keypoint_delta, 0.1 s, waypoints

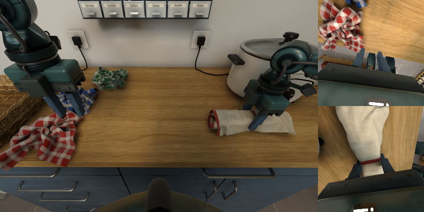R 296 331 301, 0 100 1, 0 1 -100, 49. L -215 228 236, 0 100 0, 100 0 1, 36. Base. Head 0 42. Camera 1259, 0 67 74, 100 0 0

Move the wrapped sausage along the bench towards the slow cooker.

R501502500499500490499500510 L501500500499501500499501500 B500501500 E500501
